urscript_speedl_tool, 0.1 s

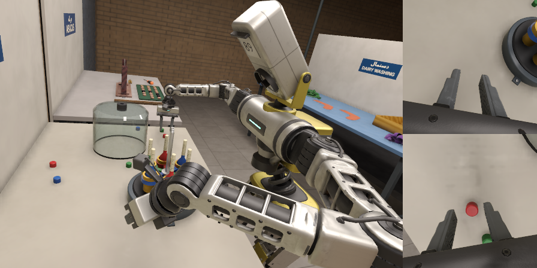R -107 515 1229, 2 100 -10, -99 0 -15, 42. L -78 400 440, -47 77 44, 69 0 72, 30. Base. Camera 571, 6 39 92, 99 -16 0

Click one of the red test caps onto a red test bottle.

speedl(in_tool([-0.017, 0.003, 0.007, 0.00, 0.00, 0.00]), a=5) # right
rq_move(158) # right
speedl(in_tool([0.000, 0.000, 0.000, 0.00, 0.00, 0.00]), a=5) # left
rq_move(186) # left
set_base([0.000, 0.000, 0.00])
